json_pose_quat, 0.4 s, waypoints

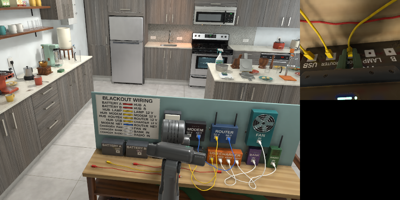R 554 -65 49, 48 1 -88, 0 100 1, 12. Base. Camera -682 6 983, 91 10 -40, 12 -99 2
{"arm": {"position": [0.554, -0.065, 0.049], "rotation": [0.249, 0.000, 0.969, 0.003], "gripper": 0.012}, "base": [0.000, 0.000, 0.000]}

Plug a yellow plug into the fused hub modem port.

{"arm": {"position": [0.555, -0.065, 0.049], "rotation": [0.248, -0.001, 0.969, -0.001], "gripper": 0.025}}
